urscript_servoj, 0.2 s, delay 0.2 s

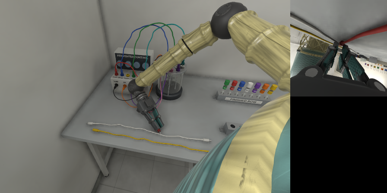R joints 100 11 43 91 -32 -94 36, 535 -40 37, -85 -26 -46, 29 -96 1, 14. Torso joints 662. Base. Camera 134 133 602, 73 -20 -66, -27 -96 -1
servoj([1.7426, 0.1940, 0.7562, 1.5906, -0.5548, -1.6326, 0.6260])
rq_move(223)
set_torso([0.662])
set_base([0.000, 0.000, 0.0000])

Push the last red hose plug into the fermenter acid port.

servoj([1.7022, 0.1720, 0.7442, 1.5341, -0.5209, -1.6947, 0.6050])
rq_move(227)
set_base([0.000, 0.000, 0.0001])
